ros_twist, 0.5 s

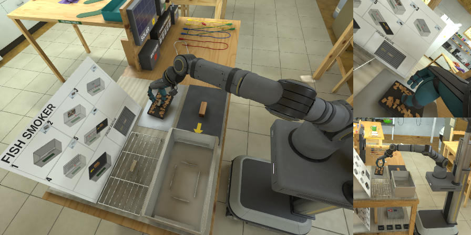R 666 -14 100, 5 12 -99, 99 -14 4, 26, tips 13 20 105, 20 59 106, 6 58 105. Base. Camera 428 431 655, 20 -55 -81, -96 -26 -6

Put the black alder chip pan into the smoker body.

twist: {linear: {x: 0.008, y: -0.010, z: -0.007}, angular: {x: 0.00, y: 0.00, z: 0.00}}
gripper: {position: 0.026}
thumb: {thumb_x: 0.000, thumb_y: 0.000, thumb_z: 0.000}
index: {index_x: 0.000, index_y: 0.000, index_z: 0.000}
middle: {middle_x: 0.000, middle_y: 0.000, middle_z: 0.000}
cmd_vel: {linear: {x: 0.000, y: 0.000}, angular: {z: 0.000}}
